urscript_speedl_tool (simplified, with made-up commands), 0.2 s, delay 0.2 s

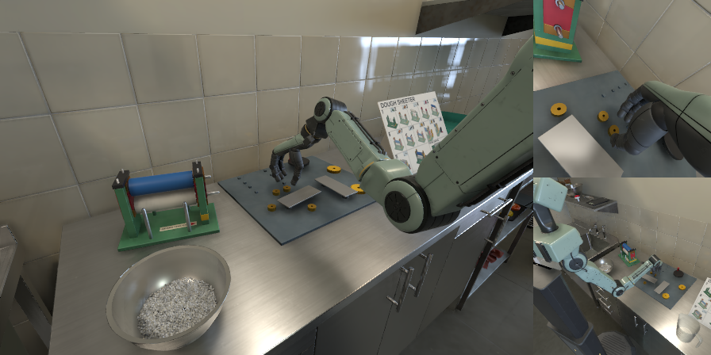R 60 388 768, 0 100 -1, -81 0 59, 37, tips 20 28 148, 27 84 150, 6 84 149, -16 85 146. Base. Camera 448, -1 45 89, 100 2 0

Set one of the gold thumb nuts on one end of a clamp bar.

speedl(in_tool([0.003, 0.001, 0.020, 0.00, 0.00, 0.00]), a=5)
rq_move(174)
set_thumb([0.000, 0.000, 0.000])
set_index([0.000, 0.000, 0.000])
set_middle([0.000, 0.000, 0.000])
set_ring([0.000, 0.000, 0.000])
set_base([0.000, 0.000, 0.00])
